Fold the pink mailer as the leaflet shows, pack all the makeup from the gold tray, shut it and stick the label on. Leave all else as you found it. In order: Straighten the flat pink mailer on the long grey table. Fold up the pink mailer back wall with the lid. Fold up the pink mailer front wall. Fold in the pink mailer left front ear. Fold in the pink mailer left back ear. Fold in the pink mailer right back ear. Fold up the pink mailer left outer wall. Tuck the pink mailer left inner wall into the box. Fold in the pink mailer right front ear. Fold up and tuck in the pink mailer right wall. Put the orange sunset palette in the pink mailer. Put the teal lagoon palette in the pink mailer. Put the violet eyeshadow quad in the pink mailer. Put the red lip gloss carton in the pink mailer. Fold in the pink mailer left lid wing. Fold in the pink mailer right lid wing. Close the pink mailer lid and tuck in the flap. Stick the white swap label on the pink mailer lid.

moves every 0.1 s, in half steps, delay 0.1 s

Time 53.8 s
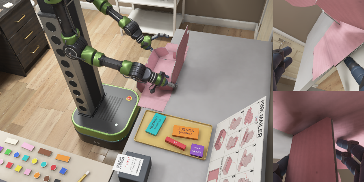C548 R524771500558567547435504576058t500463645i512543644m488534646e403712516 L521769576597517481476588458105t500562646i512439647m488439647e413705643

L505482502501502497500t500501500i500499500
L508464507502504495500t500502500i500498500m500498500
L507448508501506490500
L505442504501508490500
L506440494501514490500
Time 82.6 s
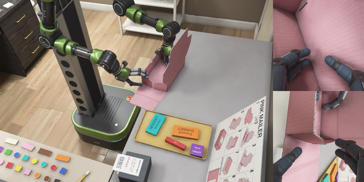C548 R485760496589545494544411486067t500457646i512541647m488541647e369704532 L526770523510582443460556573028t500521644i512476647m488476647e464706599

R454506500513546486500t500494500i500506500m500506500
R457508501513546486500t500496500m500504500
R461514496512546484500t500494500i500506500m500506500
R466518496511544482500
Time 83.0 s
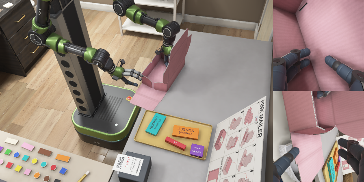C548 R478760495588539474531410470078t500452646i512547647m488547647e358699533 L526770523510582443460556573028t500521644i512476647m488476647e464706599

R469524494510544481500t500494500i500506500m500506500
R471526493509542479500
R476530490510538476500t500494500i500506500m500506500
R481530486509534472500i500505500
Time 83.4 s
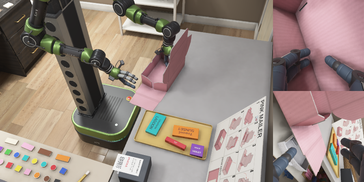C548 R472764494584532455513409460089t500446646i512553647m488553647e351696526 L526770523510582443460556573028t500521644i512476647m488476647e464706599

R485532481508530470500t500495500i500506500m500506500
R493530479508530470500t500495500i500505500m500505500
R517522472507528475500t500495500i500504500m500505500
R541512468506528483500
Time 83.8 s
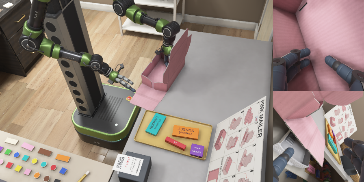C548 R469768491579521442491411456101t500440646i512559647m488559647e350696520 L526770523510582443460556573028t500521644i512476647m488476647e464706599

R543504471504522491500
hold
R513502490
hold
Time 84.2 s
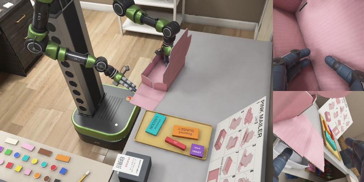C548 R475769487573518434481413455105t500438646i512560647m488561647e357700518 L526770523510582443460556573028t500521644i512476647m488476647e464706599

R503502498500500500500
hold
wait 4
R503502501
hold
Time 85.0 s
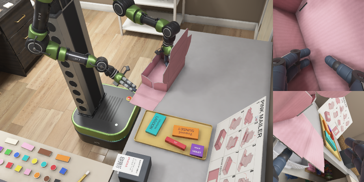C548 R475769486573517434480413455105t500438646i512560647m488561647e357701518 L526770523510582443460556573028t500521644i512476647m488476647e464706599

hold
hold
R499484494497498499500i500501499
R497464490494496497500t500498499i500502499m500502499
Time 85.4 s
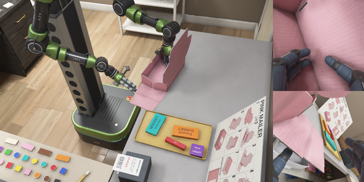C548 R475769487573517434481413455105t500438646i512560647m488561647e357701518 L526770523510582443460556573028t500521644i512476647m488476647e464706599

R496448489493494495500m500502500
R499442494493490495500i500502500
R506440499493486495500m500501500
R513440502493480495500t500501501
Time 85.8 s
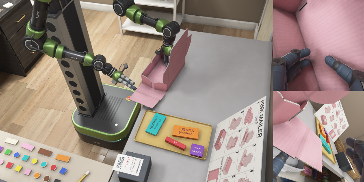C548 R474761485576513436480411458111t500434645i512562646m488563647e353698521 L526770523510582443460556573028t500521644i512476647m488476647e464706599

R522444506495474496500t500503501
R529448511497470495500i500498500m500498500
R539456520503468494500t500511503i500495501m500496501
R544468526507468492500t500519503i500488502m500489502
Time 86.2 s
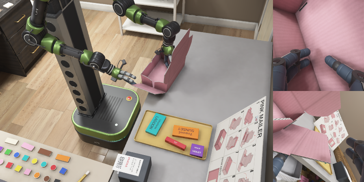C548 R477753487584511447485411458112t500433645i512562647m488562647e352696530 L526770523510582443460556573028t500521644i512476647m488476647e464706599

R546482529510468490500t500529502i500480502m500481502
R545498527513472490500t500532500i500477501m500477501
R535512522512476493500t500529496i500477498m500477498
R528522517510482494500t500487498i500507498m500506498
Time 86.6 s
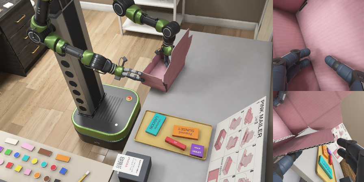C548 R483750491592509462488414451062t500463647i512542648m488543649e356698536 L526770523510582443460556573028t500521644i512476647m488476647e464706599

R520530512507486496500t500475498
R517534509506488499500t500487500i500499499m500498499
R517526506494484501500t500491498i500499499m500498499
R519518505479478503500t500488498i500505499m500505499
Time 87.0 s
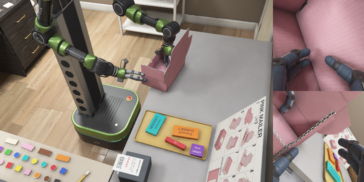C548 R486754493595509470490416446074t500452645i512544647m488544647e361700537 L526770523510582443460556573028t500521644i512476647m488476647e464706599

R519512505466474505500t500484498i500510500
R520510507460472506500t500489499i500503500m500504500
R519510510460472506500t500485499i500503500m500503500
R520512512460470506500t500486499
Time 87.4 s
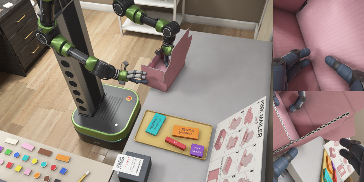C548 R489755494598506481499408462083t500449644i512549647m488549646e365702537 L527770523510582443460556573029t500521644i512476647m488476647e464706599

R521510513459472509500
R522508515460474511500t500487499i500503500m500503500
R523504517460476515500m500502500 L493532504500500504500
R521500518462480519500
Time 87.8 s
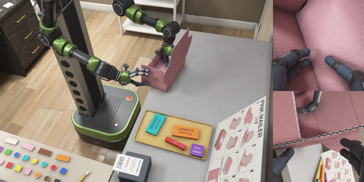C548 R491756495599509495508402485093t500441645i512551647m488551647e368703536 L527770523510582443460556573029t500521644i512476647m488476647e464706599

R517498514472486516500t500497500i500499500
Rt500513502i500493501m500493501
Rt500527501i500485500m500485500
R505500502t500538499i500475499m500476499 L491532505
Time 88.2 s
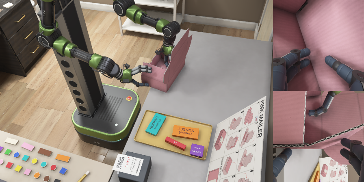C548 R493756498599516500516401500094t500440645i512551647m488550647e367704533 L527770523510582443459555573029t500521644i512476647m488476647e465706598

Rt500535497
R506500503500500500500t500519498i500490500m500494500
Rt500501500i500503501m500507501
R507500505t500490502i500509501m500513501
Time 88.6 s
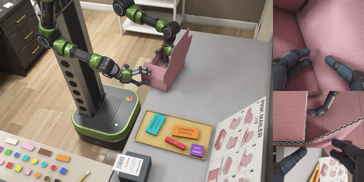C548 R492756497599517500517401501048t500469644i512534647m488532647e367704533 L527770523510582444459555573029t500522644i512476647m488476647e465706599

Rt500487502i500511501m500513501
Rt500486502i500510500m500510500
Rt500487501i500508500m500508500
Rt500489500i500506499m500506499
